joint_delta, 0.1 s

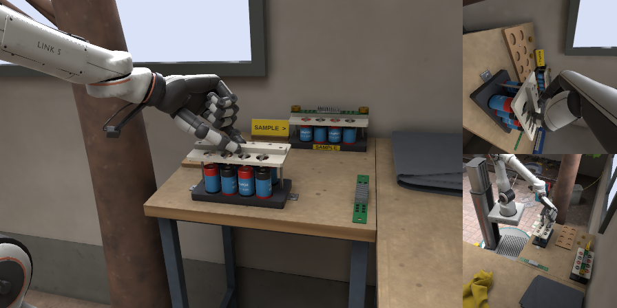R joints 21 -16 133 -86 37 22, 455 -328 121, -16 -75 -64, 97 -22 2, 5, tips 21 47 176, 23 82 178, 9 64 89, -15 60 80, -31 59 72. Torso joints 363. Base. Camera -345 -410 438, 91 11 -39, 9 -99 -7

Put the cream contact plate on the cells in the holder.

R500502505489498514495t501518494i503483494m500500500r500500500l501500500
